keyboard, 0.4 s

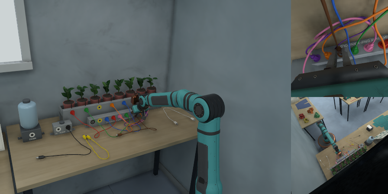R -26 855 1637, -32 77 55, -86 0 -50, 16. Camera 910, 2 40 92, 100 -5 0

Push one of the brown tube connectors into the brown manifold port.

> a1 s2 x16
